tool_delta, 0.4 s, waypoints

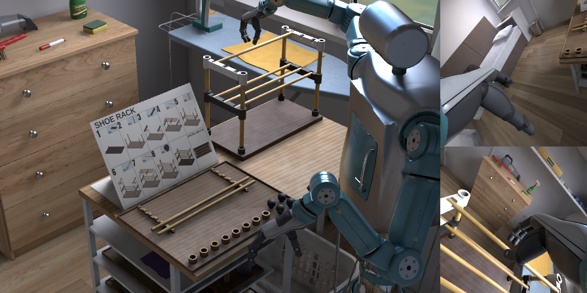R 112 993 2365, 0 100 0, -69 0 72, 20, tips 14 30 124, 23 64 126, 7 64 125. L 138 1128 1335, 0 100 0, 98 0 17, 96, tips 15 12 123, 21 -106 124, 4 -106 125. Base. Camera 1362, 0 52 85, 100 0 0

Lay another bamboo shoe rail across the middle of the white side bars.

R651440488500500497501t500500500i500500500m500500500 L500500500 B500500500
